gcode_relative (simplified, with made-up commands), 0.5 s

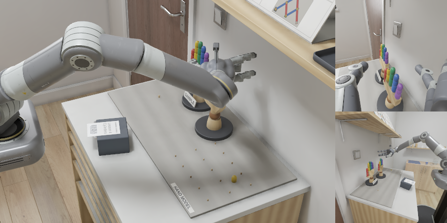R 757 -27 314, 40 88 -26, 91 -41 2, 119, tips 0 -70 179, 30 123 158, 0 72 181, -30 125 157. Base. Camera 100 -1262 1127, 30 75 -59, 93 -37 0

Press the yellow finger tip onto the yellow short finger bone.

G91 G1 X-0.6 Y-2.2 Z-1.2 A-0.5 B0.2 C-0.5 S152.3
M100 (thumb) 0.0 0.1 -0.9
M100 (middle) 0.0 -4.7 0.0
